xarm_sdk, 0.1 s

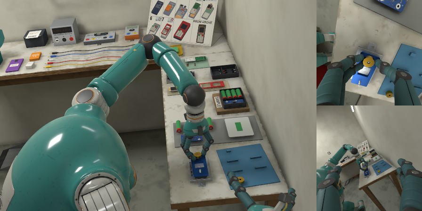R 442 -342 282, 31 95 -7, 85 -31 -42, 126, tips 0 -75 146, 12 74 147, -12 74 147. L 424 119 50, -1 -1 -100, 100 9 -1, 25, tips 0 22 146, 12 -21 146, -12 -21 147. Base. Camera 100 -1040 995, 15 84 -52, 97 -24 -11
right.set_servo_cartesian([442.2, -341.9, 282.3, -99.4, -64.8, -9.4])
right.set_gripper_position(850)
right.move_thumb(0.0, -74.9, 145.6)
right.move_index(11.5, 73.6, 146.7)
right.move_middle(-11.5, 73.6, 146.7)
left.set_servo_cartesian([423.8, 119.4, 49.8, -179.4, 0.8, 95.1])
left.set_gripper_position(170)
left.move_thumb(0.0, 21.5, 145.6)
left.move_index(11.5, -20.8, 146.4)
left.move_middle(-11.5, -20.8, 147.2)
base.move(0.0, 0.0, 0.0)

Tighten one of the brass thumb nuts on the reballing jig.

right.set_servo_cartesian([442.2, -342.0, 282.0, -99.4, -64.8, -9.4])
left.set_servo_cartesian([423.4, 120.3, 50.8, -179.3, 0.3, 123.6])
left.set_gripper_position(172)
left.move_thumb(0.0, 21.4, 145.6)
left.move_index(11.5, -21.0, 146.3)
left.move_middle(-11.5, -20.9, 147.1)
base.move(-0.1, 0.1, 0.0)
